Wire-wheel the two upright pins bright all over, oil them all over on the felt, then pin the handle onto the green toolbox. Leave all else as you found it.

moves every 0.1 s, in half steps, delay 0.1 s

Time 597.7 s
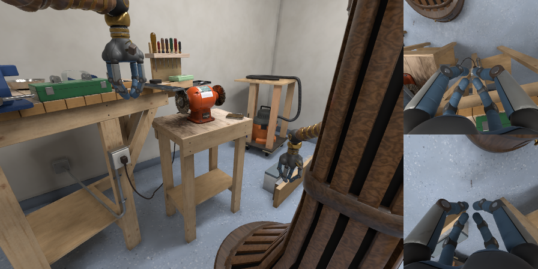C522 R632671489500600500430500572021t500480679i521500679m500521679r479500679e642537407 L434528425500600500483500402020t500520679i520500679m500480679r481500679e422465322

R503538500e500540500 L504536498e499538502
R503540500e499542502 L504538498e499540502
R501540498e499542502 L501538498e500540503
R500538500e499540502 L501536498e500540503
R500538500e499540502 L503536500e500538503
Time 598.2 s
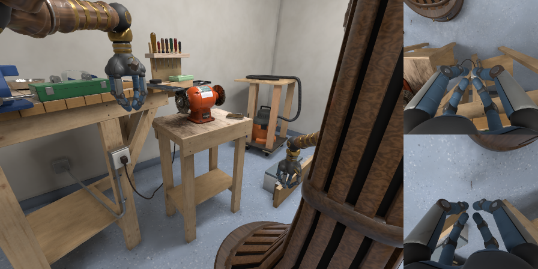C522 R632683489500600500430500572021t500480679i521500679m500521679r479500679e642548407 L434539425500600500483500402020t500520679i520500679m500480679r481500679e422476322

R500538500e500540503 L503536500e499538504
R502538501e502540501 L503536500e499538504
R503540500e499542502 L503540500e500542503
R501540498e499542502 L503540500e500542503
R500540500e499540502 L501538498e499540502
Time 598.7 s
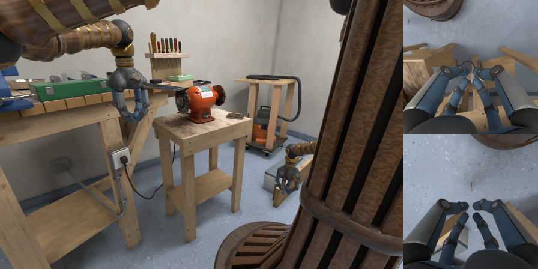C522 R632694489500600500430500572021t500479679i521500679m500521679r479500679e642559407 L434550425500600500483500402020t500520679i520500679m500480679r481500679e422487322

R500538500e499540502 L501536498e499538502
R500540500e499540502 L503538500e500540503
R501540498e499540502 L503538500e500540503
R501538498e499540502 L503536500e500538503
R502536501e500538500 L501534498e499538502
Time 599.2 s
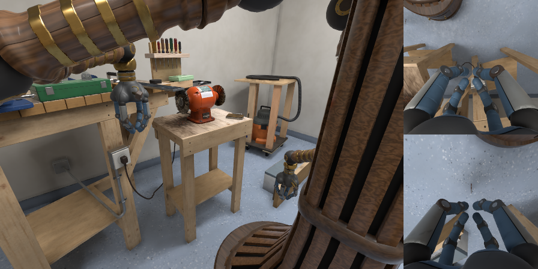C522 R632705489500600500430500572021t500480679i521500679m500521679r479500679e642570407 L434561425500600500483500402020t500520679i520500679m500480679r481500679e422498322

R500538500e500540503 L501538498e499540502
R500542500e500540503 L503540500e500540503
R501538498e499540502 L503536500e499538504
R500536500e500540500 L503534500e500538503
R500540500e499540502 L501538498e500540503
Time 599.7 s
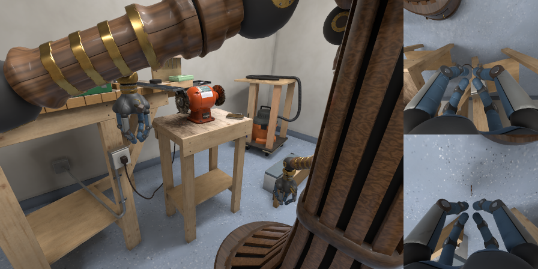C522 R632715489500600500431500572021t500480679i521500679m500521679r479500679e642581407 L434572425500600500483500402020t500520679i520500679m500480679r481500679e422509322

R500540500e499540502 L501538498e500540503
R502540501e499540502 L502538501e500540503
R503540500e499540502 L503538500e500540503
R501538498e500540500 L503536500e499538502
R500538500e500540500 L501536498e499538502
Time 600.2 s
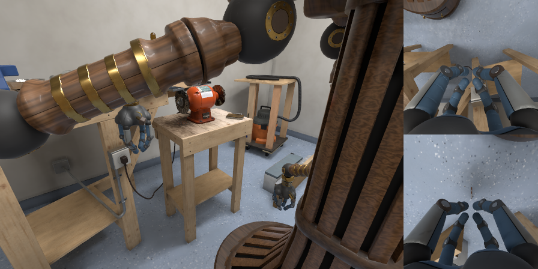C522 R632727489500600500430500572021t500480679i521500679m500521679r479500679e642592407 L434583425500600500483500402020t500520679i520500679m500480679r481500679e422520322

R500538500e499540502 L501538498e500540503
R500538500e499540502 L503538500e500540503
R500534500e501538498 L503532500e497536503
R500528500e504538495 L503526500e497534503
R501522498e504530495 L501520498e497528503
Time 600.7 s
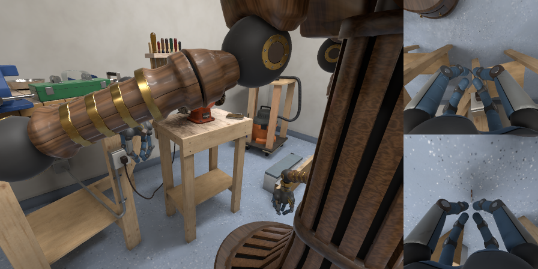C522 R632737490500600500430500572021t500480679i521500679m500521679r479500679e642605407 L434594425500600500483500402020t500520679i520500679m500480679r481500679e422532322

R501516498e503520500 L500514500e499518502
R500510500e500510503 L502508501e500508503
Le500504503
hold
hold
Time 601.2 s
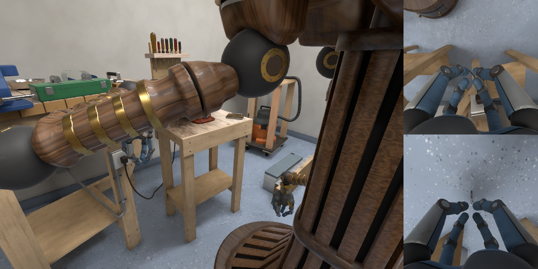C522 R632740489500600500430500572021t500480679i521500679m500521679r479500679e643608406 L434596425500600500483500402020t500520679i520500679m500480679r481500679e422535322

hold
hold
hold
hold
hold
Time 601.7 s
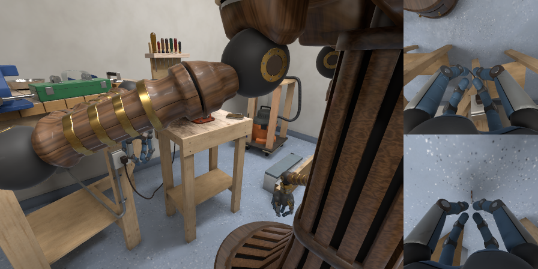C522 R632740489500600500430500572021t500480679i521500679m500521679r479500679e643608406 L434596425500600500483500402020t500520679i520500679m500480679r481500679e422535322

hold
hold
hold
hold
hold
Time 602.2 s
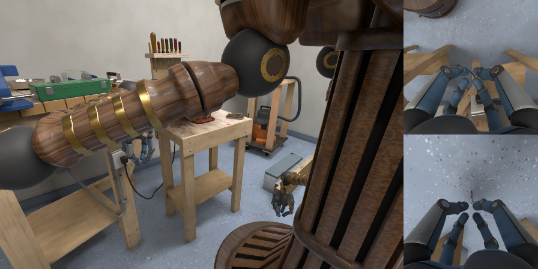C522 R632740489500600500430500572021t500480679i521500679m500521679r479500679e643608406 L434596425500600500483500402020t500520679i520500679m500480679r481500679e422535322

hold
L501498498
hold
hold
hold
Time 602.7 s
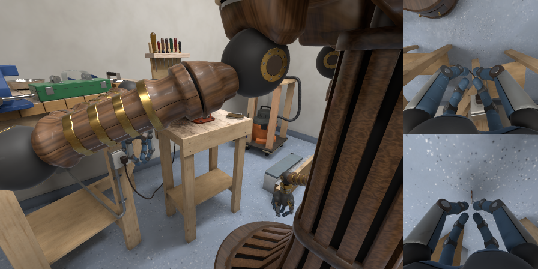C522 R632740489500600500430500572021t500480679i521500679m500521679r479500679e643608406 L434596425500600500483500402020t500520679i520500679m500480679r481500679e422535322

hold
hold
hold
hold
hold
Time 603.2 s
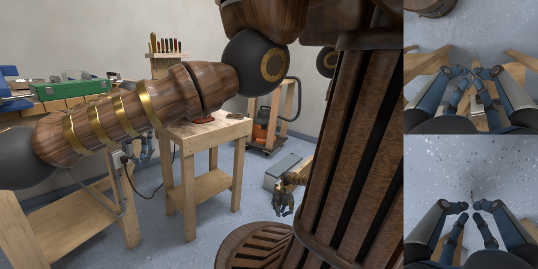C522 R632740489500600500430500572021t500480679i521500679m500521679r479500679e643608406 L434596425500600500483500402020t500520679i520500679m500480679r481500679e422535322

hold
hold
hold
hold
hold
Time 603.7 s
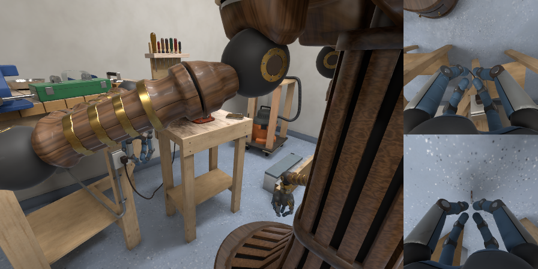C522 R632740489500600500430500572021t500480679i521500679m500521679r479500679e643608406 L434596425500600500483500402020t500520679i520500679m500480679r481500679e422535322

hold
hold
R500508500e499510502 L503506500e500510503
R500524500e499526502 L503522500e500524503
R501540498e497538503 L502538501e500538503
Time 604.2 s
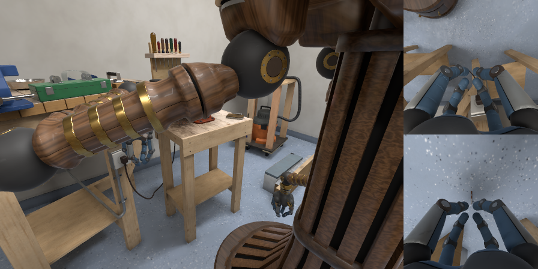C522 R632741489500600500430500572021t500480679i521500679m500521679r479500679e643608406 L434598425500600500483500402020t500520679i520500679m500480679r481500679e422536322

R501548498e495542506 L500548500e502544501
R500546500e496542505 L501544498e502542501
R500542500e499542504 L501540498e500542500
R502538501e500540503 L501536498e499540502
R502536501e500540500 L503534500e499538502
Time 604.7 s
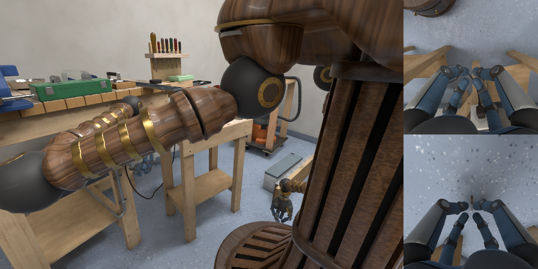C522 R632754489500600500430500572021t500480679i521500679m500521679r479500679e642619407 L434610425500600500483500402020t500520679i520500679m500480679r481500679e422547322

R499528502e504538495 L503526500e497532503
Re505524494 Le497518503
hold
R501500498
hold
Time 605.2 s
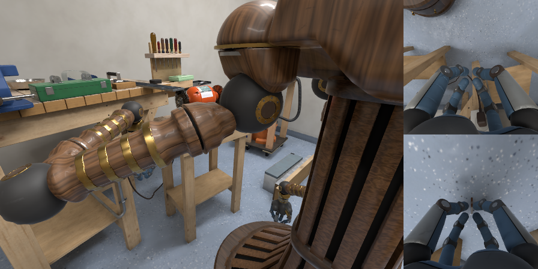C522 R632758489500600500430500572021t500480679i521500679m500521679r479500679e643627406 L434614425500600500483500402020t500520679i520500679m500480679r481500679e422554322

hold
hold
hold
hold
hold
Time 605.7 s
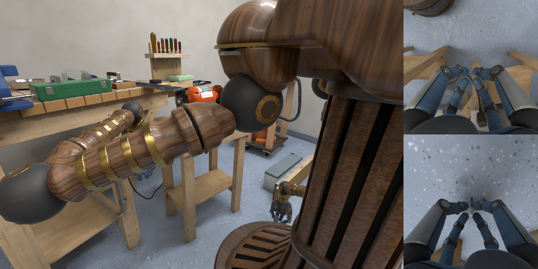C522 R632759489500600500430500572021t500480679i521500679m500521679r479500679e643627406 L434615425500600500483500402020t500520679i520500679m500480679r481500679e422554322

hold
hold
hold
hold
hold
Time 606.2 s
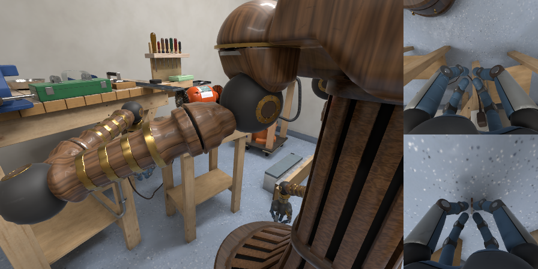C522 R632759489500600500430500572021t500480679i521500679m500521679r479500679e643627406 L434615425500600500483500402020t500520679i520500679m500480679r481500679e422554322

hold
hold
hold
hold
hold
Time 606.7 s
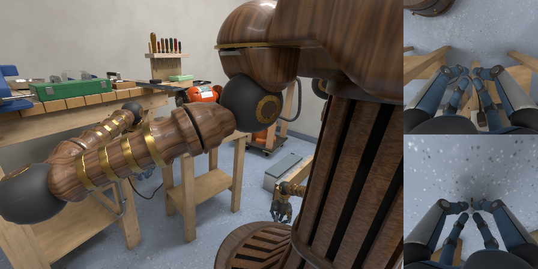C522 R632759489500600500430500572021t500480679i521500679m500521679r479500679e643627406 L434615425500600500483500402020t500520679i520500679m500480679r481500679e422554322

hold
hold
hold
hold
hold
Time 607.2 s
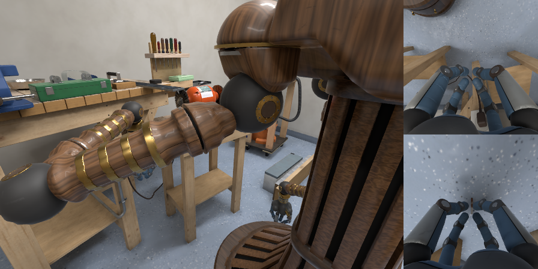C522 R632759489500600500430500572021t500480679i521500679m500521679r479500679e643627406 L434615425500600500483500402020t500520679i520500679m500480679r481500679e422554322

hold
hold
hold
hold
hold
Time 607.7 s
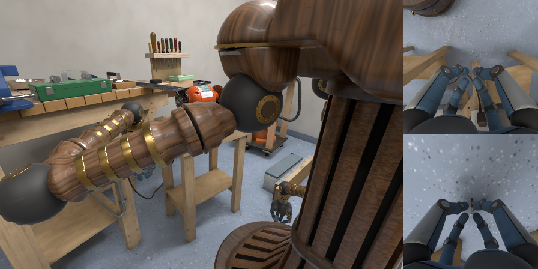C522 R632759489500600500430500572021t500480679i521500679m500521679r479500679e643627406 L434615425500600500483500402020t500520679i520500679m500480679r481500679e422554322

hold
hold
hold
R499510502i499500500m500499500r501500500
R499522504t500501500
